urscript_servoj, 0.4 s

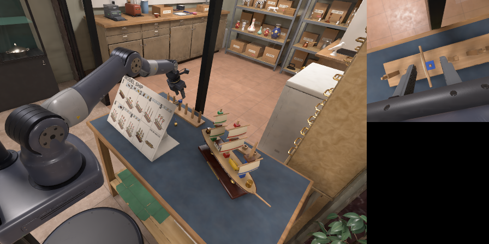R joints -15 82 23 -10 53 -161, 803 161 891, 40 -4 -91, -1 -100 4, 46. Torso joints 576. Base. Camera 24 -546 1506, 60 51 -62, 69 -72 8
servoj([-0.2532, 1.4291, 0.4058, -0.1752, 0.9184, -2.8094])
rq_move(148)
set_torso([0.576])
set_base([0.000, 0.000, 0.0000])

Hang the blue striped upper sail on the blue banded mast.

servoj([-0.2538, 1.4722, 0.4039, -0.1814, 0.8781, -2.7992])
set_base([0.000, 0.000, 0.0001])
